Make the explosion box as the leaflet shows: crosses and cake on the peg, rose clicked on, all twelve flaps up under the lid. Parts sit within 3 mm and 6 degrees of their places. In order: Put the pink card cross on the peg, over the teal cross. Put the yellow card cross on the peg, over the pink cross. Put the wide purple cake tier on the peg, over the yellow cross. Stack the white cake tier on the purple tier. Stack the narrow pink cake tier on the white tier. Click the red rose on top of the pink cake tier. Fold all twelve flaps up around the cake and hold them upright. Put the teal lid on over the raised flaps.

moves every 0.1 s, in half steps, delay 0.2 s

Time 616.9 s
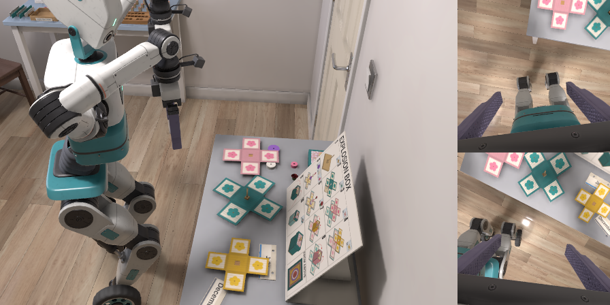C541 R464688486500600500522500403128e410637436 L448688571500600500522500403128e421633640

hold
B502500496
B506500486
B512500473
B518499460
R501500498 B524499449
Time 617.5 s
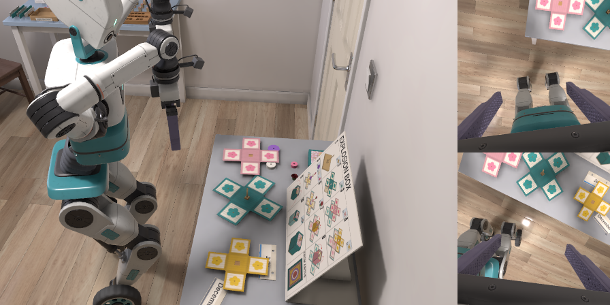C541 R463688483500600500518500402128e407637435 L451688569500600500518500402128e427633639

B528499439
L501500498 B531498432
B533498428
R499502497 B534498426
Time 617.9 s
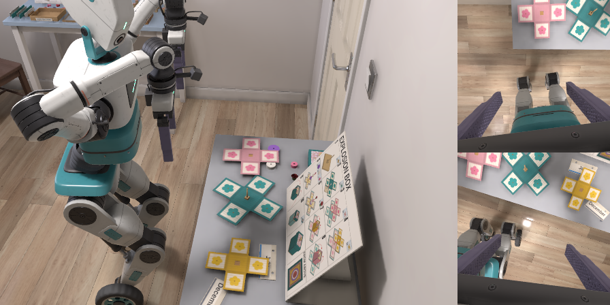C541 R461688470500600500501500400128e398638433 L464688556500600500501500400128e453633630

B534498426
B533497429
B530498435
B526498443
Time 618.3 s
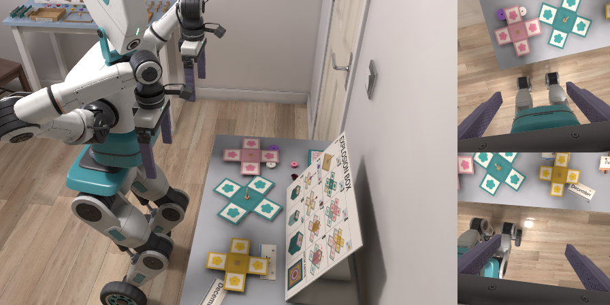C541 R456688454500600500479500402128e386638432 L478688538500600500479500402128e483633612

R499498502 B521499453
B515499465
B509500478
R499500502 L499500502 B504500491
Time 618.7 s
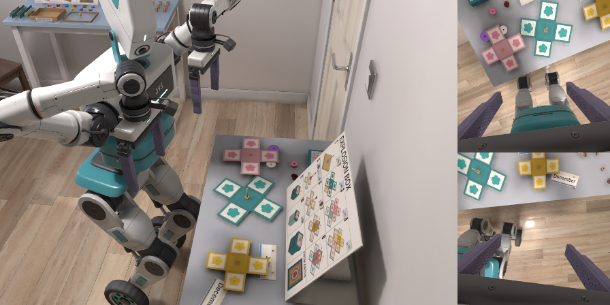C541 R450688444500600500464500407128e378638433 L485688524500600500464500407128e501633596

R501500503
hold
hold
L500500500
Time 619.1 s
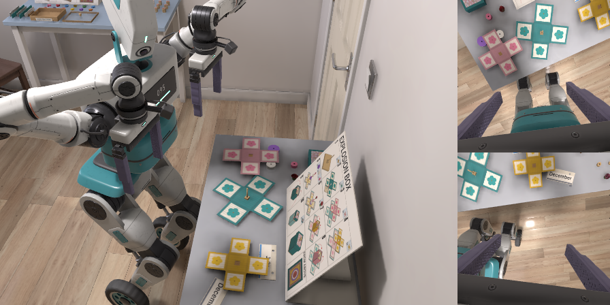C541 R450688444500600500463500407128e377638433 L485688523500600500463500407128e502633595

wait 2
L507520509500496500461
L516544518500492500500
L527570529500490500500
L533586536500486500500e526530542
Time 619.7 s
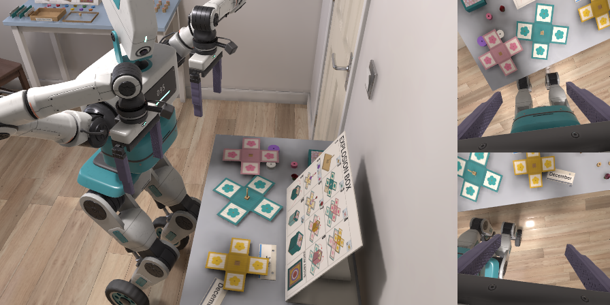C541 R450688444500600500463500407128e377638433 L486691524500600500465500406128e504635597

L534592538500484500500e524534545
L533592540500486500500e523538543
L535594541500486500500e522540540
L535594539500484500500e521540537
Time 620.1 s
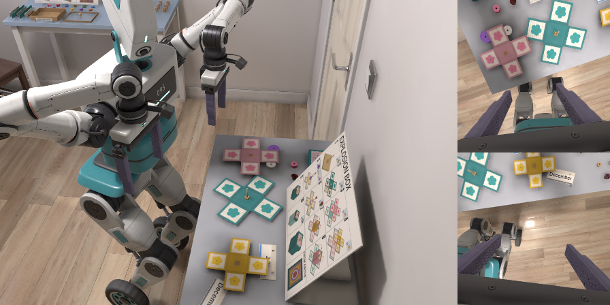C541 R450688444500600500463500407128e377638433 L493710531500600500475500403089e510643606

L535594539500484500500e519542537
L535592541500484500500e516542538
L533592540501484498500
L531588535501486498500
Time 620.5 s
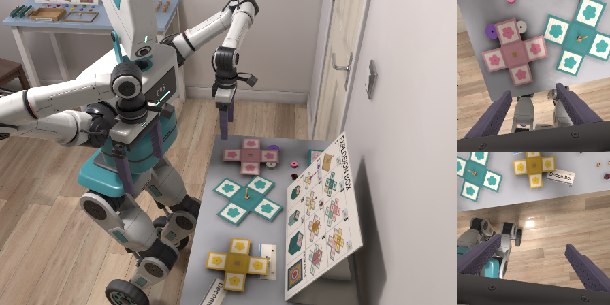C541 R450688444500600500463500407128e377638433 L501730540499600500486500401089e514652614

L522572525500490500500
L513550514
L506526507
hold
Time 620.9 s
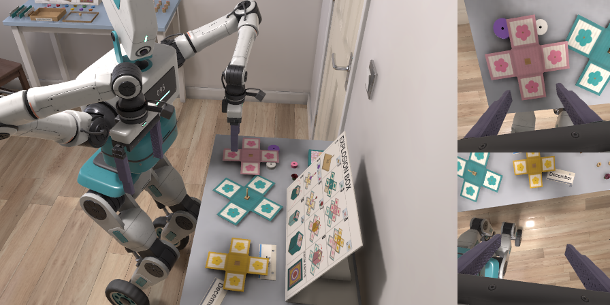C541 R450688444500600500463500407128e377638433 L507748547499600500495500400089e517660619

hold
hold
hold
L502514501
L502530501
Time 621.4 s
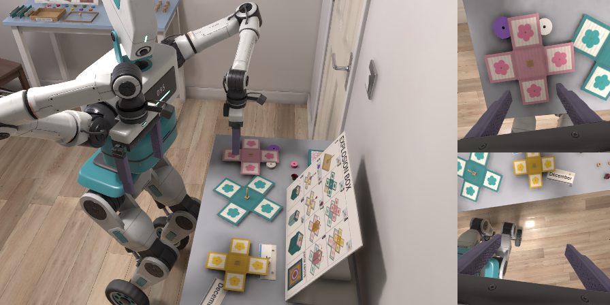C541 R450688444500600500463500407128e377638433 L507750547500600500495500400089e517661619

L502542501e507512488
L502546501
L500538500
L500528500
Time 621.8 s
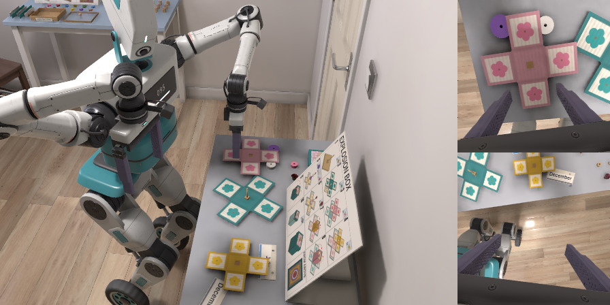C541 R450688444500600500463500407128e377637433 L507757547500600500495500400089e519664617

L500516500
L500510500
hold
hold
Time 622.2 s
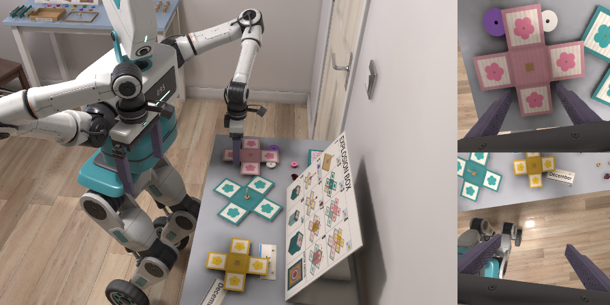C541 R450688444500600500463500407128e377637433 L507762547500600500495500400089e520666616

L500500500500500500473
hold
hold
hold
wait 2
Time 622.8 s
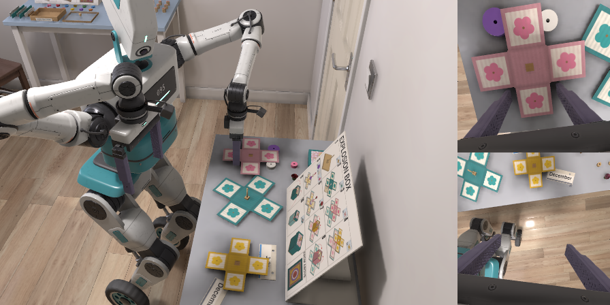C541 R450688444500600500463500407128e377637433 L507762547500600500495500400072e520666616

hold
L500500500500500500495
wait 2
L500478500
L500452496
L500432480
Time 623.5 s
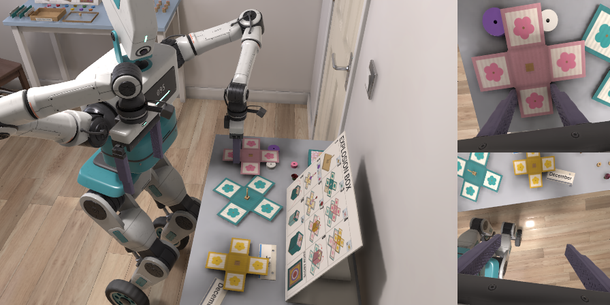C541 R450688444500600500463500407128e377637433 L507761547500600500495500400066e520666616

L499428462500502500500
L497450451500514500500e497472455
L498478445500528500500
L499494428500536500500
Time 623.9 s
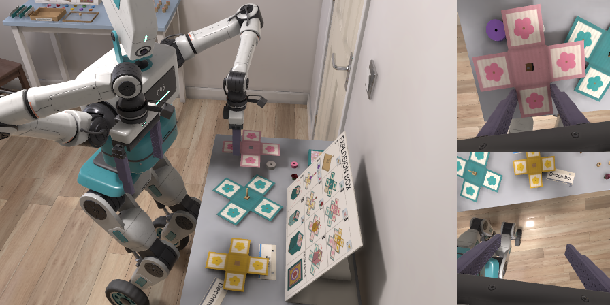C541 R450688444500600500463500407128e377637433 L507747540500600500491500400066e518659612

L498500410500536500500
L498502399498536499500
L496502398498536499500e495508404
L497500401498536499500
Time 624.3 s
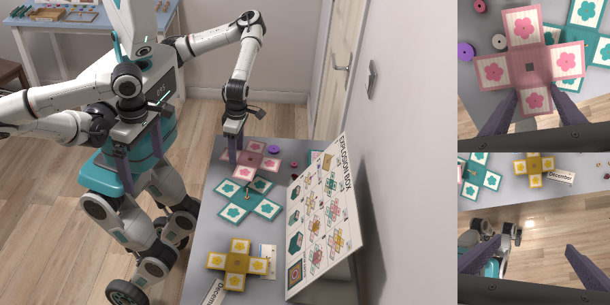C541 R450688444500600500463500407128e377637433 L506747522499600501464500407066e520661593

L497502405498532499500
L500510435498522499500
L500516465498512499500
L501512487
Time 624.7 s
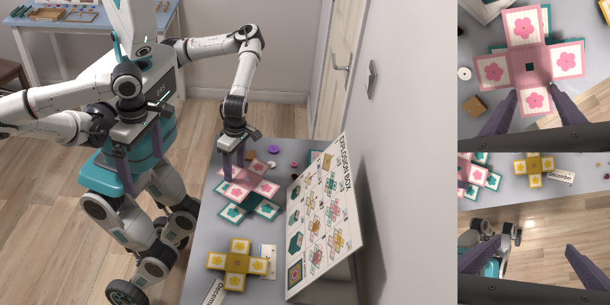C541 R450688443500600500463500407128e377637433 L505748503499600501444500417066e517664575

hold
hold
hold
L501516503
L501536503501502498500
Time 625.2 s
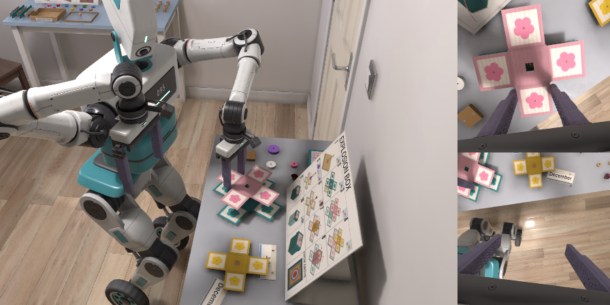C541 R450688444500600500463500407128e377638433 L505749501500600500443500418066e517665574

L501550503
L500552500
L500540500
L500526500
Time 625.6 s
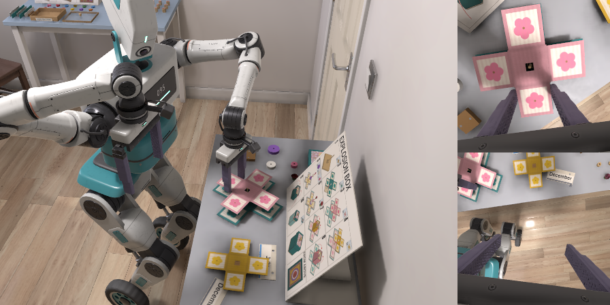C541 R450688444500600500463500407128e377638433 L505757502500600501442501419066e518670572

L501516498
L500512500
hold
L500502500
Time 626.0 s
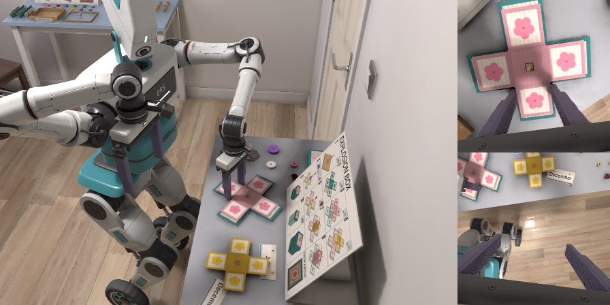C541 R450688444500600500463500407128e377638433 L505763502500600500442501419066e518672572

hold
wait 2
L500502500500500500510
hold
hold
